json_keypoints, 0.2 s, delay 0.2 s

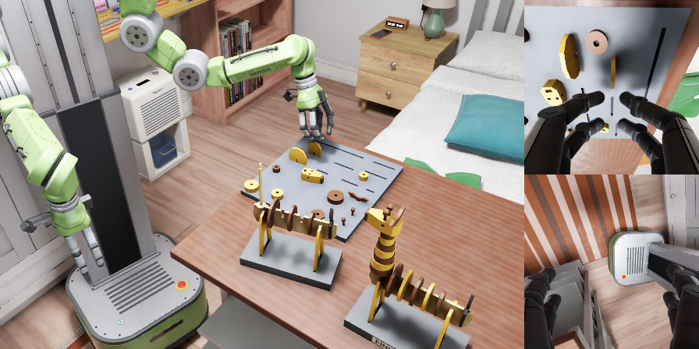R 387 -194 93, -23 0 -97, -97 1 23, 126, tips 18 -74 147, 18 74 147, -18 74 147, -18 -74 147. L 439 532 102, 33 8 -94, -24 97 0, 17, tips 18 16 147, 18 -16 147, -18 -16 147, -18 16 147. Base. Camera 1234 -314 855, -62 48 -62, 63 78 -3
{"right": {"points": [414.3, -194.7, 209.7, 458.3, -194.8, 76.2, 316.0, -193.9, 109.3], "thumb": [18.4, -73.9, 146.6], "index": [18.4, 73.7, 146.7], "middle": [-18.4, 73.7, 146.7], "ring": [-18.4, -73.7, 146.6]}, "left": {"points": [399.0, 522.1, 214.4, 434.8, 549.6, 101.7, 443.5, 514.0, 101.8], "thumb": [18.5, 16.4, 146.8], "index": [18.4, -16.2, 146.7], "middle": [-18.4, -16.1, 146.5], "ring": [-18.4, 16.0, 146.5]}, "base": [0.0, 0.0, 0.000]}

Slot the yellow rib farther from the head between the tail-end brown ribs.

{"right": {"points": [414.5, -194.6, 209.6, 458.3, -194.8, 76.1, 316.1, -193.9, 109.3], "thumb": [18.4, -73.8, 146.7], "index": [18.4, 73.6, 146.7], "middle": [-18.4, 73.6, 146.7], "ring": [-18.4, -73.2, 147.2]}, "left": {"points": [398.2, 522.9, 212.0, 433.1, 551.4, 99.4, 442.4, 516.0, 99.2], "thumb": [18.5, 16.5, 147.1], "index": [18.4, -16.5, 147.0], "middle": [-18.4, -16.2, 146.5], "ring": [-18.4, 16.1, 146.5]}, "base": [-0.1, -0.1, 0.000]}
